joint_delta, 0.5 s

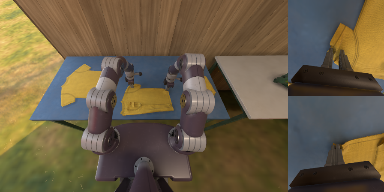R joints 3 43 24 80 0 34 -99, 503 -209 29, -2 0 -100, -100 -10 2, 2. L joints -9 55 15 71 0 39 105, 547 112 15, 1 0 -100, -99 -11 -1, 22. Torso joints 692. Base. Head 0 60. Camera 10 -1 751, 50 0 -87, 0 -100 0

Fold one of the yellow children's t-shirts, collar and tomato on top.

R500500500500500500500501 L499499503505501496501486 B500500500
